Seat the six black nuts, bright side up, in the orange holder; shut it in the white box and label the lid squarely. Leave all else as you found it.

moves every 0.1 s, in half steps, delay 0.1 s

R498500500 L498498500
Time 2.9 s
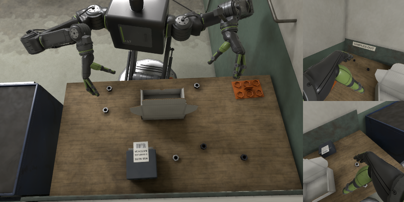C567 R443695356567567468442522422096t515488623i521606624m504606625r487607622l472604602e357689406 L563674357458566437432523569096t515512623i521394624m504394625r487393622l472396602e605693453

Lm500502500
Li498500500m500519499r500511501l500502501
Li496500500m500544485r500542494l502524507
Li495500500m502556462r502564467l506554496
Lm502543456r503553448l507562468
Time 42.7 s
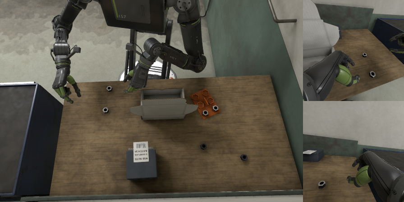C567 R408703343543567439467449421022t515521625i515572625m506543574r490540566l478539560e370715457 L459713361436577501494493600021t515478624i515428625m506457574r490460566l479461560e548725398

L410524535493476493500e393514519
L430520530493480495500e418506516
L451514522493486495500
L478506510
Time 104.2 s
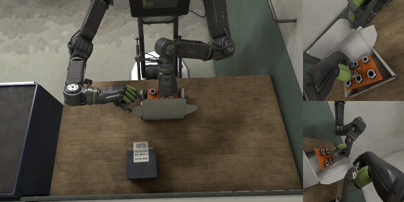C567 R478680324570563466571444543032t515515624i515579625m506544574r490540566l479539560e414686395 L505703341500600500493500600000t515461624i516447625m507455563r490458556l478458551e569687390

L502518494500486500500t503487495i502512495r500499499e502480492
L500526496500490500500e506484494
L502534496e510492498
L504542500e510506504
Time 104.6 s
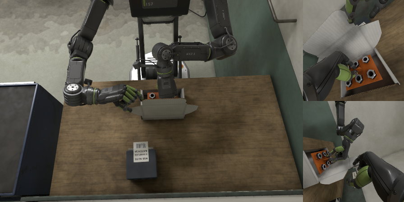C567 R478680324570563466571444543032t515515624i515579625m506544574r490540566l479539560e414686395 L505709339500600500483500599000t515461624i516447625m507455563r490457556l478458551e570683389

L504542500e506516508
L502538500e502518508
L502530500e500516506
L502522502e500510504
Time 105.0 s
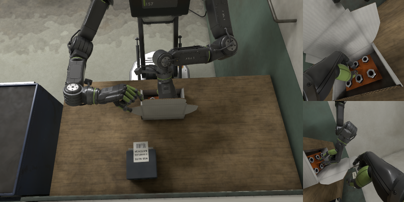C567 R478680324570563466571444543032t515515624i515579625m506544574r490540566l479539560e414686395 L505718338500600500483500599000t515461624i516447625m507455563r490457556l478458551e572685390

L500512502
L502506502
L502500502
hold
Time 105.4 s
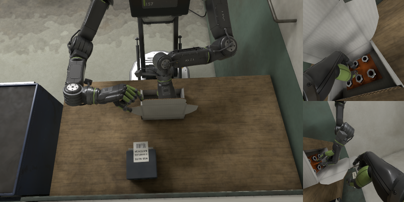C567 R478679324570563466571444543032t515515624i515579625m506544574r490540566l479539560e414686395 L505721338500600500483500599000t515461624i516447625m507455563r490457556l478458551e572687391

hold
L502500502t501494498i501506498
Lt500499500i500500501
L502498502t500502500i500498500
Lt500504500i499496500
Lt500509500i499491499m500500502r500501502l500501501
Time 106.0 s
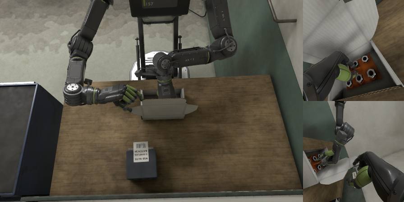C567 R478680324570563466571444543032t515515624i515579625m506544574r490540566l479539560e414686395 L505721338500600500483500599000t515463624i516446626m507455563r490457556l478458551e572687391

Lt500510500i498489499m500502506r500502506l501503503
Li499490500m500501504r500501504l500501504
Lt500510501i499490501m500501507r500503504l500501503
L502492504i499494501m500500505r500501505l501501506
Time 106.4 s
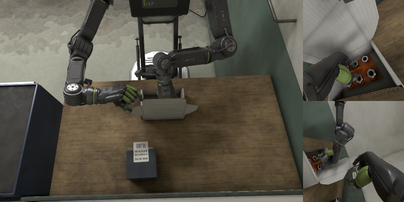C567 R478679324570563466571444543032t515515624i515579625m506544574r490540566l479539560e414686395 L505721338500600500483500599009t515471623i515437624m507456568r490459560l478460554e572687391

L502478508t500505501i499495501m500500505
L502456512t500498501i499500501
L504436516502504500500t500496500i500503500m499500502r500500502
L508420516504512500500t500510500i500489500r500500501
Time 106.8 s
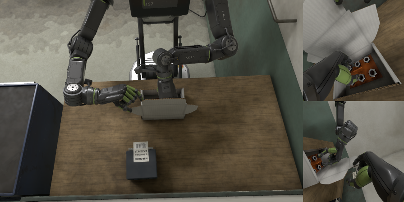C567 R478680324570563466571444543032t515515624i515579625m506544574r490540566l479539560e414686395 L505715340500600500484500599016t515475625i514432626m507456573r490460565l479461559e572685390

L516410512506524500500
L522406506510538500500i500489500e532448491
L528402502512546500500e536442493
L528404500512550502500
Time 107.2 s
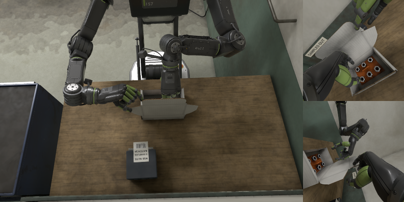C567 R478679324570563466571444543032t515515624i515579625m506544574r490540566l479539560e414686395 L508695342501600505506494600031t515485624i515421626m506456574r490460566l479461559e576676388

L528408500512550504500
L528416498510550506500
L524424496506550510500
L522436494504548514500
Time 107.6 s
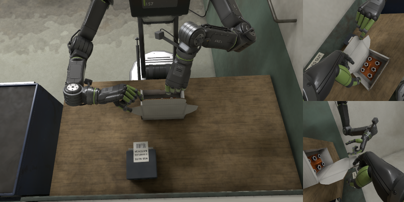C567 R478680324570563466571444543032t515515624i515579625m506544574r490540566l479539560e414686395 L514676342501599513543488590032t515486624i515421626m506456574r490460566l479461559e582666387

L520448492502546518500
L520460490498546524500
L520472488496544528500
L518480484496542530500
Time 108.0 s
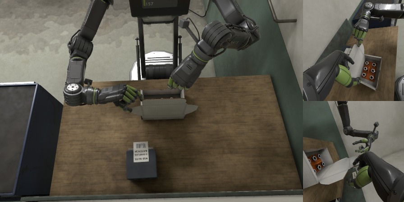C567 R478680324570563466571444543032t515515624i515579625m506544574r490540566l479539560e414686395 L518666340490599514572497569032t515486624i515421626m506456574r490460566l479461559e585664388

L516484484495542532500
L514486484491540532500
L514492484487538532500
L516498486484536528500
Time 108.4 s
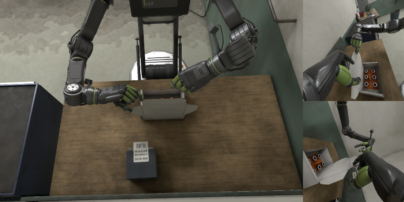C567 R478680324570563466571444543032t515515624i515579625m506544574r490540566l479539560e414686395 L521663336472595515588520543032t515486624i515421626m506456574r490460566l479461559e585667389

L518502486480532526500
L518508486476528524500
L518514488470526522500
L518520490464522519500
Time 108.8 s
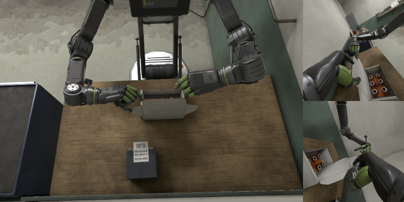C567 R478679324570563466571445543032t515515624i515579625m506544574r490540566l479539560e414686395 L524664332457590508589542517032t515486624i515421626m506456574r490460566l479461559e584671389

L518526490460518517500
L520532490456516517500
L520536490452514517500
L520538490450510517500
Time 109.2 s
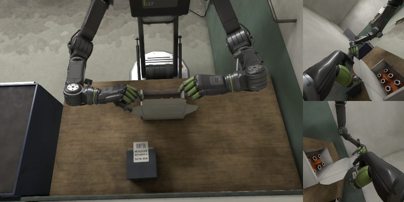C567 R478679324570563466571444543032t515515624i515579625m506544574r490540566l479539560e414686395 L527670328444582487583555489032t515486624i515421626m506456574r490460566l479461559e585679392

L520538490452508517500
L518536492456508515500
L514526494466508511500
L508516496480504506500
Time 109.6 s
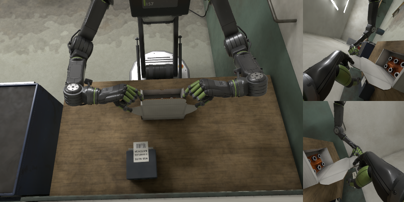C567 R478679324570563466571445543032t515515624i515579625m506544574r490540566l479539560e414686395 L531678325434566465575556465032t515486624i515421626m506456574r490460566l479461559e586689397

L502506500492502502500
hold
hold
hold
hold
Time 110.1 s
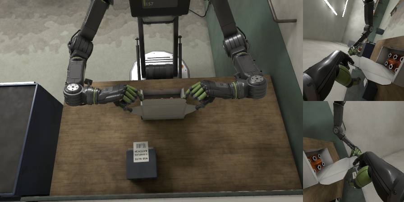C567 R478679324570563466571445543032t515515624i515579625m506544574r490540566l479539560e414686395 L532679324432563462573555460032t515486624i515421626m506456574r490460566l479461559e586691397

hold
Le488502496
hold
hold
hold
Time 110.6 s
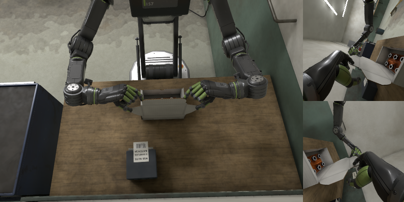C567 R478680324570563466571444543032t515515624i515579625m506544574r490540566l479539560e414686395 L532679324432563462573555460032t515486624i515421626m506456574r490460566l479461559e584691397

hold
Re510504496
Re522512494
R502498502e532518495
Re536518493
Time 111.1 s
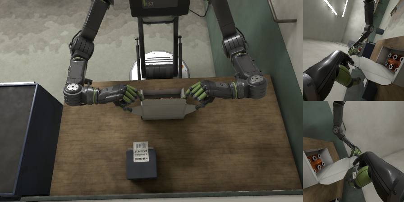C567 R478679324570563465571445543032t515515624i515579625m506544574r490540566l479539560e416687395 L532679324432563462573555460032t515486624i515421626m506456574r490460566l479461559e584691397

Re536516493
R502498504
hold
hold
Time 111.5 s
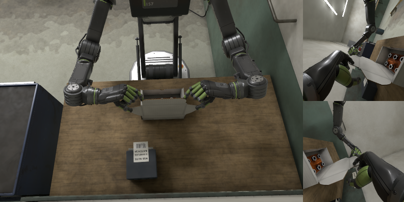C567 R478680324570563466571444543032t515515624i515579625m506544574r490540566l479539560e422691394 L532679324432563462573555460032t515486624i515421626m506456574r490460566l479461559e584691397

L500498502
R500502502 L500506502
R502510502500502500500 L500514504500498500500
R504522500 L500524504
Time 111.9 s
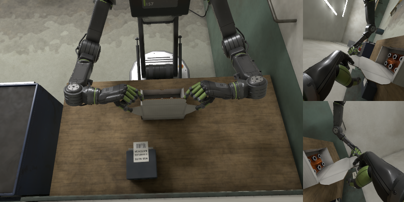C567 R478680324570563465571445543032t515515624i515579625m506544574r490540566l479539560e422691394 L532680324432563462573555461032t515486624i515421626m506456574r490460566l479461559e584692397

R504526500500502500500 L500530504
R504530502 L500534504500498502500
R504528502502504500500 L500534504502496502500
R504524504504512500500 L498528506506488500500
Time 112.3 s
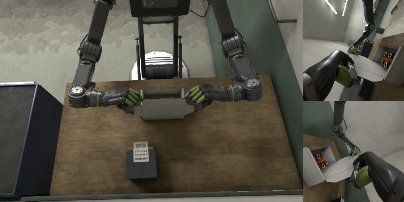C567 R479687324569563465572444542032t515515624i515579625m506544574r490540566l479539560e423694396 L532688325432563461574556462032t515486624i515421626m506456574r490460566l479461559e584695399

R506518506508522500500t500501500 L498522508508478500500t500498500i500501500
R504510510514538500500t500506500i500495500m500500499r500500499l500500499 L498510512514462500500t501493499i501506499m500500499r500499499
R504502514518550500500t501503500i500497500m500499500r499500500l501500500 L494502516520450502500t500498500i500501500m501500500r500499500
R506496516520550498500t501507500i500493500m500500499r500500499l500500499e485542546 L494496518520452504500t501493499i500506499m500500499
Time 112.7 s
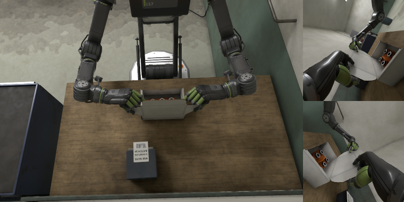C567 R479690324560567456579442520030t514517624i515579625m506544574r490540566l478539559e420701402 L532692326442567453580558484028t514483624i515423625m506456574r490460565l479461559e586703406

R508496514520546496500t503514498i501486498m500500497r500500497l500500497 L492496516520456504500t502487498i501511498m500500497r500500497l500500498
R508496510518540494500t503518497i501482497m500500497l501500497 L492496512520460506500t503486498i501512498
R508496510518538492500t502514498i501488498m500500497r500500497 L490494512520464508500t502490499i500508499m500500497l501500497
R508494512518536490500i500496500m500500497r500500497l501501498 L490496512518466510500t502495500i500502500m500500497r500500497l501499497
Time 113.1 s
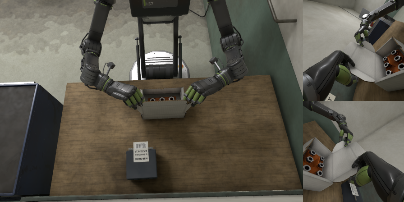C567 R480690327547572449578439486012t514527623i517564623m506544571r490540563l479539557e417709411 L531692328456572447577561519015t514475623i516434624m506456571r490460563l479461558e590710416

R510494512518534488500t501504500i499501501r500500498l500500498 L490496512518466514500t502497500i500499501l501500498
R512496512518534486500t502501500i499504501m500500499r500500499l500500499 L490496512518468516500t502499500i499497501m500500499r500500499l500499500
R514498510518534484500t502496501i499508502m500500502r500500502l500500502 L488496510518468516500t502502500i499494501m500500502r500500502l500500502
R516498508516532482500t503493501i499511502m500501504r500500504l500499504 L486498508516468518500t502504501i499492501r500500504l500500503
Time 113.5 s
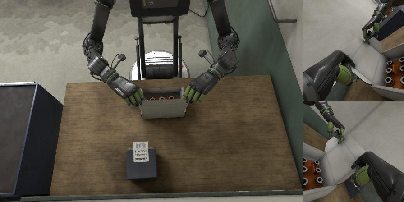C567 R481690329541575448565436458011t512527623i516563624m506544569r490540561l479540555e418713416 L529692330461575446562564545015t513476624i516434624m506456568r490460561l479461556e588715420

R516498508512532480500t503493501i499511502r500500504 L486498508514468520500t503504501i499492501m500500502r500500504l500500504
R514500508510532478500t504493501i498512502m500500502l500500502 L488500508510470522500i499492501m500500502l500500502
R516500506510530478500t505496500m500500502r500500502l500500501 L486500506508470522500t505501501i499494501m500500502r500500502l500500501e446530523
R518502504506528478500t505498500i498508500l500500501 L484502504506470522500m500500502e454524521
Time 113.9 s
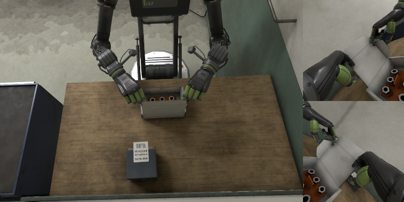C567 R484690330540574446542432439022t512520624i516570625m507544572r490540565l479539559e426720420 L527692331462574444539568562022t512480624i515428625m506456571r490460565l479461559e579721424

R518502504502526480500t504507500i499497500m500500502e544524525 L484502504504474522500t504494500i499502501m500500503e464520521
R514502504498514490500t502506500i500495500e510510512 L486502504500488510500t503493500i500504500e488510514
R510500504494498504500e480494500 L488500504494502496500t502493500i500506500e518496500
R506500504492484516500t501506500i500493500e452480485 L492500504490516482500t501494500i500507500
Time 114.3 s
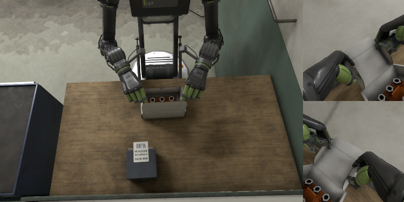C567 R486690331540570441526429434020t514522624i515570626m507544574r490540566l479539560e434724424 L524692332463570439523571567019t514477625i515429626m506457574r491460566l479461559e573725428

R506498504490474526500i500494500 L494498504488526474500t501493500i500506500
R504498504488470530500t502500500i501494500 L496496506488530472500t501498500i500506500
R502498504488468530500i501493500 L498498506488530470500t502499499i501507499
R500498506488468530500i501494500 L500498506488530470500i501506500
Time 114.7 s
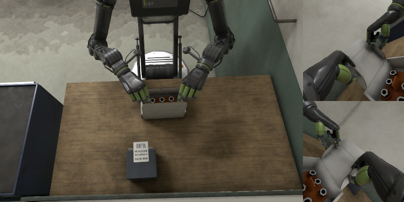C567 R488690331537572442551431448015t514524625i515563626m507544575r490540566l479539560e422718420 L523692332465572440548569554012t513473625i515436626m506457574r491460566l479461559e585719425

R498498506488470528500t501500500i500494500 L500498506488530470500i501506500
R498498504488468528500i501493500 L500498504488532470500i500504500
R498498504488468528500i501494500 L500498504488530472500t501499500i500506500
R496498504488470528500t501504499 L502498504486530472500i500505500
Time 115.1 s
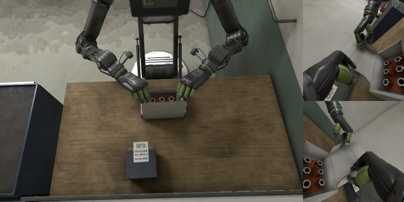C567 R487690332535574442575441470013t515522625i516555626m507544575r490540566l479539560e411708415 L523692333469574441574558534010t514475624i516443626m506457575r491460566l479461559e598708419

R496498504488470530500t501511498i501492496m500499498r500500498l500500499 L502498506486532470500i501505500
R496496504488468530500t501518496i502486493m500500497r500500497l501500497 L502498504488530470500t501494499i501504498m500500499
R498496504488470528500t502521494i503484491m500500497 L502498502488528472500t501486497i502510495m500500497r500500498l500500498
R498498504490476522500i502490495m500500497r500500497l501501497 L504498502490524478500t502479494i503516492r500500497
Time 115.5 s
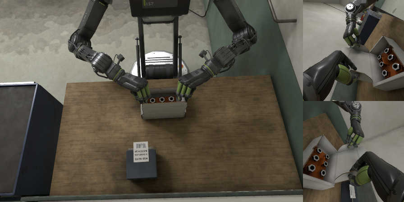C567 R487690332531576442591458494000t515530623i518545622m507544572r490540564l479539558e406699409 L524692333472575440590542511006t515474624i517449625m506456574r491460566l479461559e603699414

R498496504492482516500t501513497i501493497m500500497r500500497l501501497 L502496504494518484500t501481494m500500497l501500497
R498496504496490508500m500500497 L500496504496510492500t501483495i502512495m500500497r500500497
Rt501513497i502490496m500500497r500500497l500500498 Lm500500497r500500497l501499498
Rt501515496i502488495m500500497r500500497l500500498 L498498504500500500500i502513494m500500497l500500498
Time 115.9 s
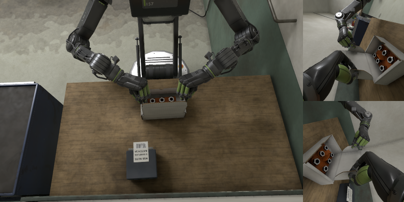C567 R486690333530576442594467506000t516531623i518545623m507544569r491540561l480540555e406695407 L524692333473576440595532499000t516468623i518454623m506456570r491460562l479461556e603695411

Ri503487495m500500497l500500498 Lt501482494i502514493m500500497r499500497l500500498
Rt501517495i503487494m500500497r499501498l500501498 Li502515493m500500497l500500498
R502498502t501518494i503486493m500500497 Lm500500497r500500497l500500498
R504498502502500500500t501522493i503484491r499501498l500501499 L498496502502498500500
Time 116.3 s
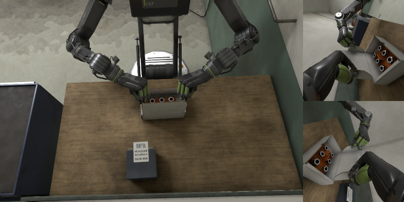C567 R486690333530576442594467506000t516530624i518544623m507544565r490540558l479540552e406695407 L524692334473576440595532499000t516468624i518454623m506456566r490460559l479460554e603695411

R506498504506498500500i503484492m500501498r500501499l500501499 L496496502504498500500i503514493m500499497r500499498l500499498
R508498506506496500500 L494498504506498500500
R510500508504496500500 L494500508506496500500
R508504516496498500500r500502499 L496504514496498500500r500499499l500499499
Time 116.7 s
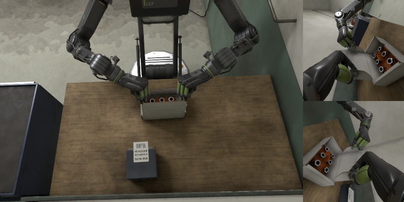C567 R487690333530578445594468506000t515530624i518544623m507545563r490541557l478541551e406695406 L524692334475578443595532502000t516468624i518455623m506455563r490459557l479459552e603695410

R506508522488498498500 L496508522486500500500
R504514526480498498500 L498512526480500500500
R504516528476498500500 L498514526476500500500r499498499
R504520528476498500500 L498518528476500500500
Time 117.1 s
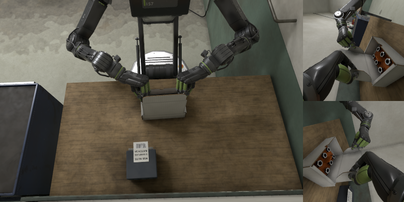C567 R487692337531571437594468510000t515530624i518544623m507545563r490543556l478542551e404698409 L523694338476572434595532500000t515468624i518455623m506455563r490458556l478459551e605697414

R504524526476498498500 L498522526476500500500
R504526526476498498500 L498524526476502500500
R504528524476498498500e493530546 L498526524476502500500
R504530522476496498500t504523493e495530546 L498528522476502500500e503530546
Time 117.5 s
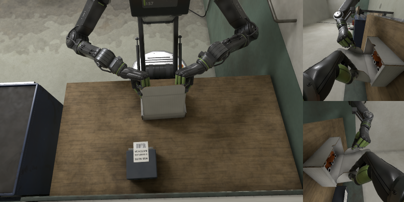C567 R487696342531558425594470515000t514530624i518544623m507545563r490543556l478542551e401703418 L523698343476558422595530494000t515468624i518455623m506455563r490457556l478458551e608703423

R504532520476496500500 L498530520476500500500e503528544
R504534516476498500500 L498532518476500500500e505522542
R504536514478498500500 L498532516476502500500
R504536514478498498500 L498534514476502500500t504481494
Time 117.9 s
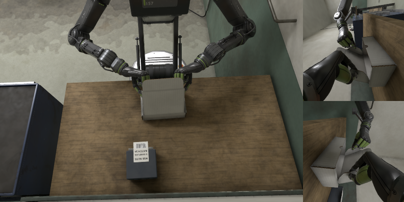C567 R487701345532543415594472521000t513531624i518544623m507545563r490543556l478542551e399708428 L523703346477543413595528489000t514468624i518454623m506455563r490457556l478458551e609708433

R506534512478496498500 L498532512478500500500
R506530510482496500500 L498528508482500498500
R504522506488498500500t507523493 L498520504488502498500
R504514504494498500500 L500514502494502500500
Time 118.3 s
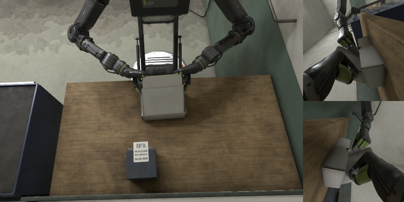C567 R487706347532529410594475525000t512531624i518544623m507545563r490543556l478542551e397710435 L522708348477529407596525484000t514468624i518454624m506455563r490457556l478458551e610710440

hold
hold
hold
R502504500t504512497i501492496 Lt505482494
R498504500t500499500i500499500
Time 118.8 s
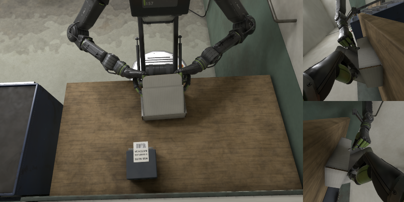C567 R487707347532527409594476526000t513531624i518544623m507545563r490543556l478542551e396710436 L523709349477527407595525484000t514468624i518454624m506455563r490457556l478458551e611710440

R496504500t500497500i500502501
R492500504t500495500i500503501
R492488518t501493500i498513501m500499503r500499502l500499501
R490474530t503494500i498515501m500499507r500497503l501497503
